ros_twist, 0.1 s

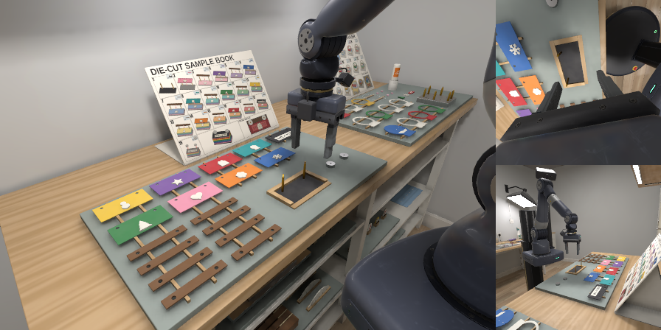R 425 60 138, 0 0 -100, -88 -47 0, 70. Base. Camera -64 402 428, 81 -31 -50, -37 -93 -2

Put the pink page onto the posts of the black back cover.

twist: {linear: {x: 0.019, y: 0.065, z: -0.052}, angular: {x: -0.03, y: 0.02, z: -0.35}}
gripper: {position: 0.070}
cmd_vel: {linear: {x: 0.000, y: 0.000}, angular: {z: 0.00}}
